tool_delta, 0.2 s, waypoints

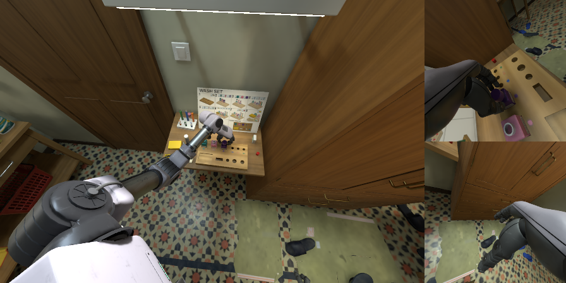R 310 772 -224, 0 100 0, 71 0 70, 96, tips 15 -12 123, 26 105 124, 5 106 125, -16 106 122, -40 102 103. L 76 756 433, -2 100 0, -100 -2 9, 36, tips 15 -21 124, 23 -72 125, 5 -72 125, -12 -41 62, -27 -39 56. Base. Head 45 60. Camera 856, 0 87 50, 100 0 0

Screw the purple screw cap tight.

R500501500500500500500t500500500i500500500r500500500 L499498499501500442499t499499500i500500500m500500500r500501504l500500502 B500500500
